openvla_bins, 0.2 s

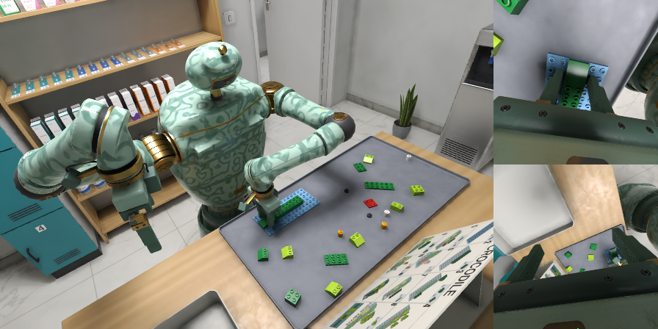R -186 111 527, 12 77 62, -36 -55 75, 110. L 65 180 905, 12 77 62, -56 -47 69, 40. Base. Camera 1542, -13 -77 -62

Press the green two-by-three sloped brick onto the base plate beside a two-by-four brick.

128 128 128 128 128 128 255 128 128 128 128 128 128 105 128 128 128
